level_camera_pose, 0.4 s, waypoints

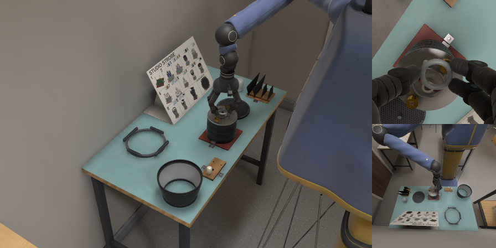R 168 1113 1409, -2 100 -1, -100 -3 -7, 38, tips 0 -30 177, 15 30 178, -15 31 177. Base. Camera 2070, 0 65 76, 100 0 0
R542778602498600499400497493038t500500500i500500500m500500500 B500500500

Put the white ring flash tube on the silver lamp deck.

R544782614497600500400497493023t500509498i500493498m500494499
